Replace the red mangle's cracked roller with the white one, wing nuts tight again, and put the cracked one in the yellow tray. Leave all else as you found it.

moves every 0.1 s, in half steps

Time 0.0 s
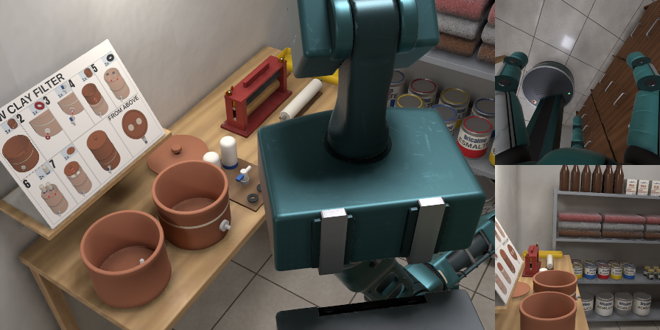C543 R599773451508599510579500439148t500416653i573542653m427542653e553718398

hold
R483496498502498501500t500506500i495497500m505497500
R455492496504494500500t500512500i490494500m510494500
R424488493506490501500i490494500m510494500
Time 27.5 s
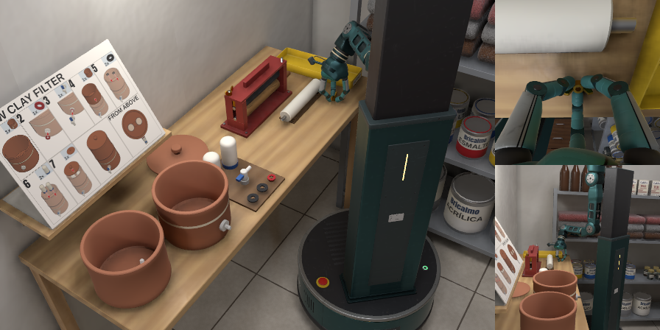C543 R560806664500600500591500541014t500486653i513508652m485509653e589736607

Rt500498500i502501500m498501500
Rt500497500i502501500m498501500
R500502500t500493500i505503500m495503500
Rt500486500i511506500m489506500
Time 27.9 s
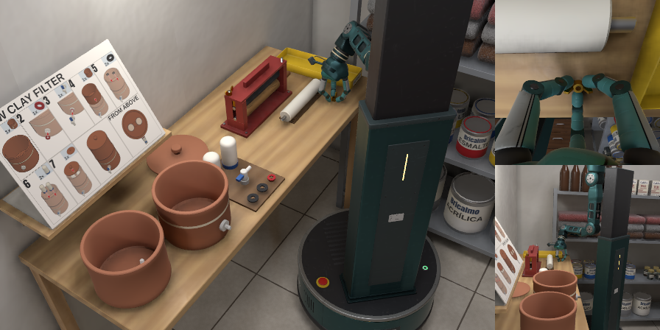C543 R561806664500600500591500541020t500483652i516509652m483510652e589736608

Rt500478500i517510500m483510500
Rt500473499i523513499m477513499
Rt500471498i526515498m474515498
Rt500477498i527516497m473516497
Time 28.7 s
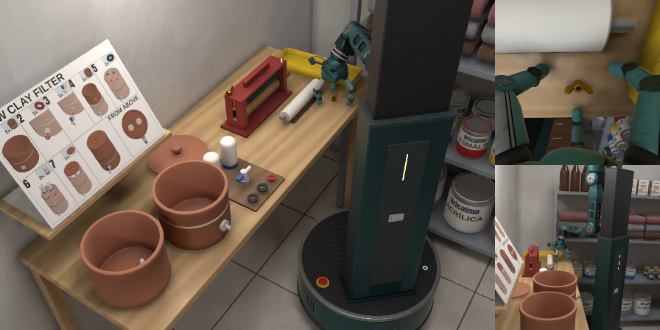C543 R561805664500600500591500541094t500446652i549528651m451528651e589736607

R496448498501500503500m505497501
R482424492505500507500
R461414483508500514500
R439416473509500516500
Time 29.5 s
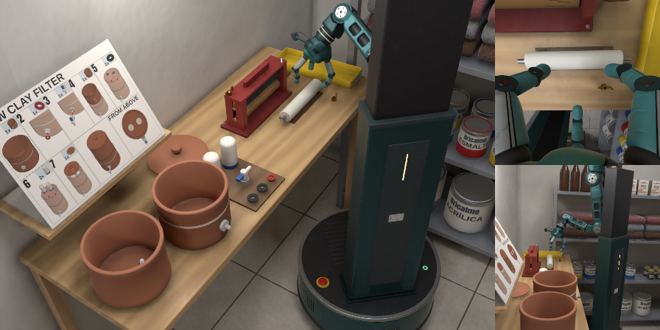C543 R537776654482597513590511542088t500448652i546526652m455526652e595735598

R404450459512498520500
R402454458510498519500
R401458457509500516500
R398460457508500514500
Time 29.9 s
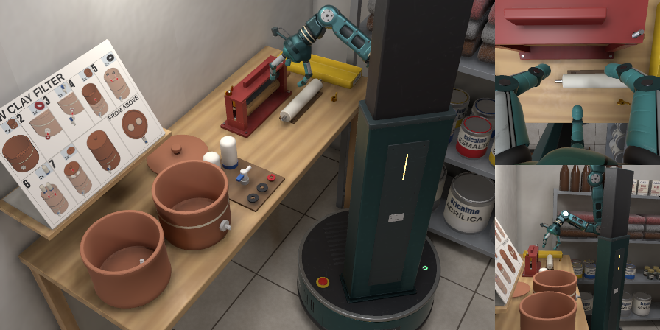C543 R517766646471594520588518543088t500448652i546526652m455526652e599735602

R396460457508498511500
R394462456506498510500
R394466456505500507500
R395470458
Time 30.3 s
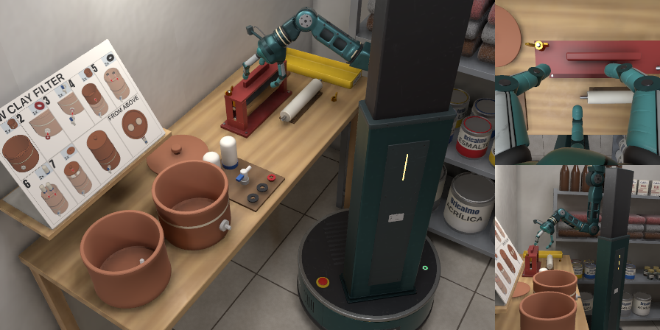C543 R495759637466591524587521544088t500448652i546526652m455526652e589736610

R400474458
R416486465501498503500
R441496474
R470500488500500500500
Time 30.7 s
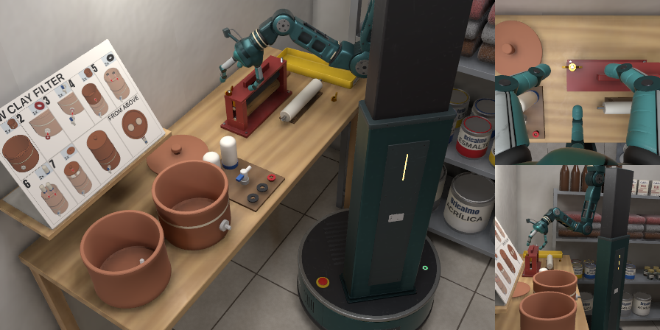C543 R479756630465590525587521545088t500448652i546526652m455526652e575735613

R491498495
hold
hold
R496506491496498495500
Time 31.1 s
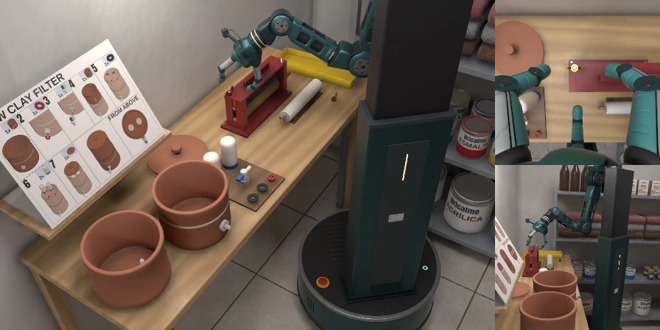C543 R479756630466591525587521545088t500448652i546526652m455526652e573735613

R490512481489500487500
R484520471485500478500
R484524464480500473500
R484526464480500473500
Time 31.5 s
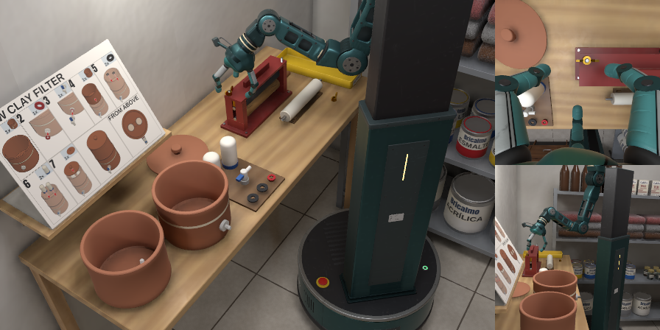C543 R476761623481597513590512543088t500448652i546526652m455526652e565733614

R484526466480500473500
R489530478483500477500
R496534491487500482500
R500536500491500488500
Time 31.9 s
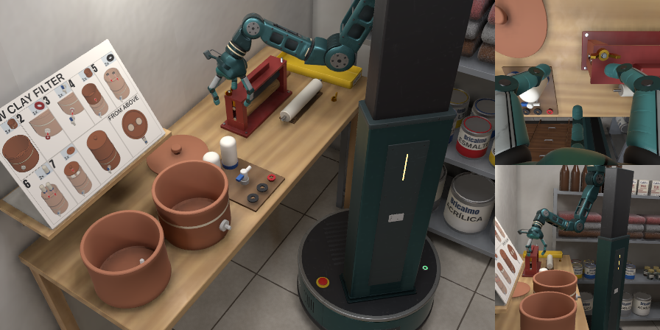C543 R475768619496600503591502542088t500448652i546526652m455526652e556730615

R498530504491500491500
R498518512
R495506522
R486500526500500500500
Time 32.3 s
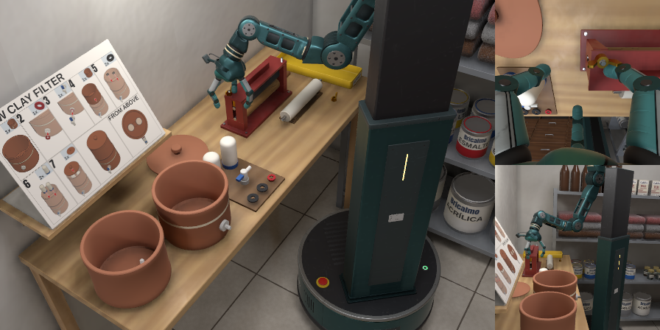C543 R474771622500600500591500542087t500448652i544525653m455526652e554729617

R474498527
R463498514
R460500498
R465498481
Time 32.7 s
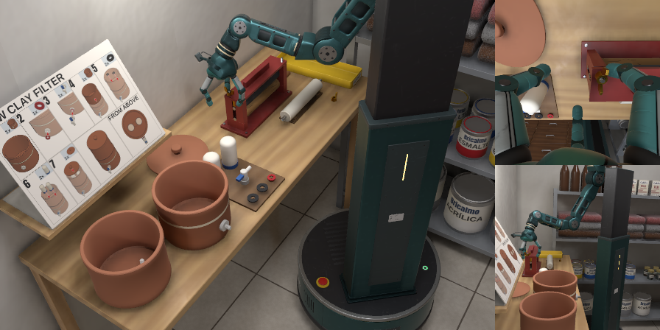C543 R469771624500600500591500542089t500448652i546527653m455526652e548726619

R475498466
R493498459
R509498459i496498500
R526500469i495497500
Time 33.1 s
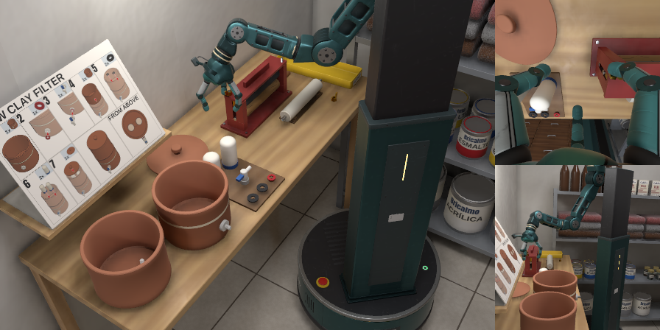C543 R467770616499600500591501542091t500448652i550529653m455526652e547725616

R536500481i494496499
R540500497i493496499
R540500511i494497500
R534502526
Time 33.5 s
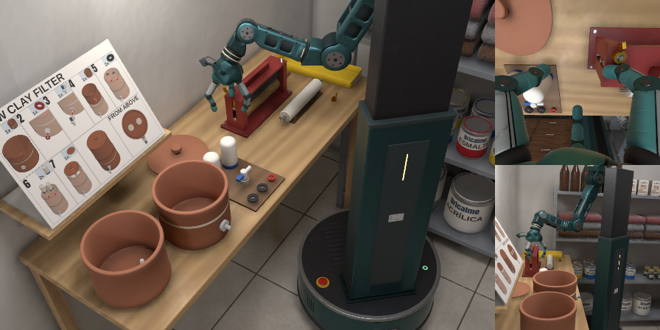C543 R473770616499600500590501543086t500448652i543525652m455526652e553729615

R523504538
R505504541i503502500
R485502540
R470500529i506504500
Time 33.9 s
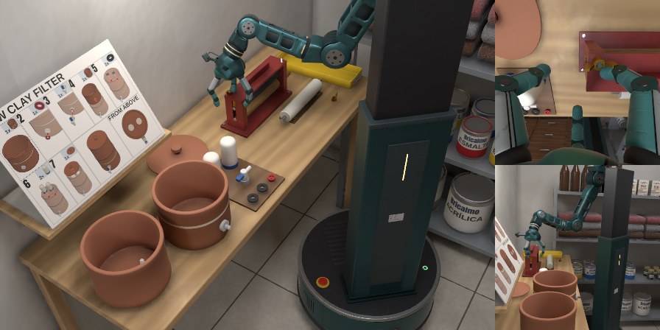C543 R474771623500600500591500542084t500448652i540523652m455526652e553729618

R462500516i507504501
R458498497i506503501
R462498482
R474498468
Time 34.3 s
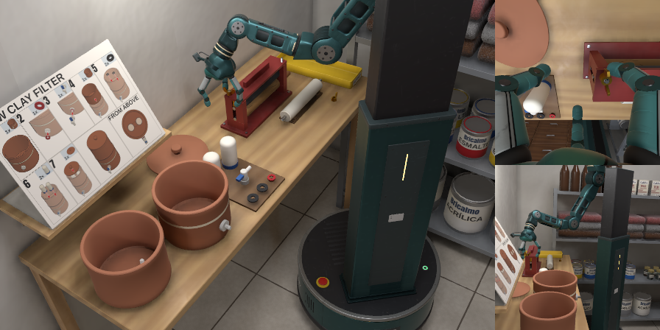C543 R467770623500600500591500542091t500448652i549528653m455526652e547725618

R489500462
R507500463i496498500
R523500467i494497500
R535500478i493496500
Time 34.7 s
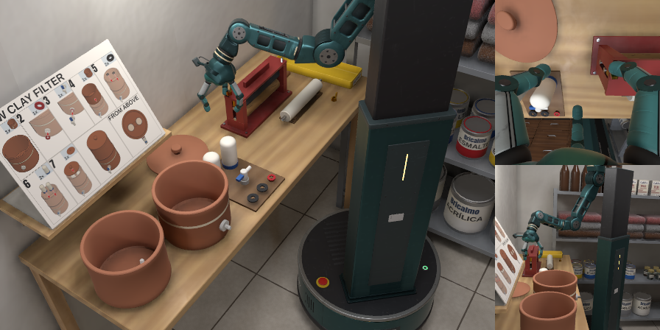C543 R468770615499600500591501542092t500448652i550529653m455526652e548726616

R542500491i492495499
R541500509i493496499
R537500525
R523502538i498499500
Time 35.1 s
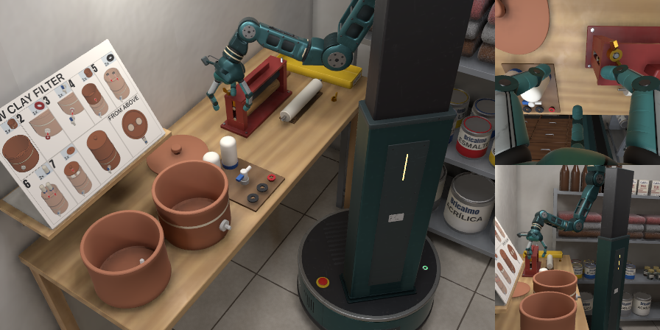C543 R475770617499600500590501543084t500448652i540523652m455526652e554729615

R506502542i502501501
R488504539i504502501
R474502531i506503501
R464500519i507504501
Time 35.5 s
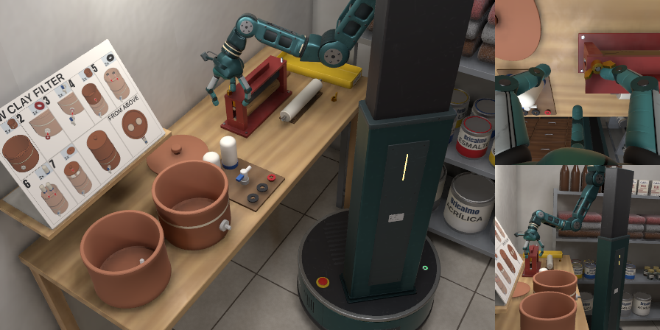C543 R473770624500600500591500542085t500448652i542524652m455526652e552728618

R457498504i507504500
R460500485i504503500
R470500472
R486498463
